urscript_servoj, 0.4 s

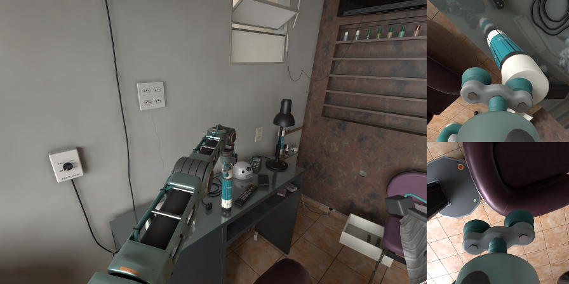R joints 144 6 68 95 62 -50 98, 453 9 385, 3 9 -100, 100 -7 2, 40. L joints 108 33 -15 20 -17 -73 -75, 673 643 246, 16 11 -98, 81 55 19, 0. Torso joints 691. Camera 109 70 711, 60 71 -37, 76 -65 0
servoj([2.5085, 0.0995, 1.1914, 1.6587, 1.0783, -0.8725, 1.7189]) # right
rq_move(0) # right
servoj([1.8831, 0.5743, -0.2615, 0.3521, -0.2882, -1.2726, -1.3069]) # left
rq_move(255) # left
set_torso([0.691])

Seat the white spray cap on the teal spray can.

servoj([2.5081, 0.0973, 1.1903, 1.6557, 1.0785, -0.8738, 1.7176]) # right
servoj([1.9083, 0.5690, -0.2950, 0.4019, -0.3235, -1.2403, -1.2781]) # left
rq_move(0) # left
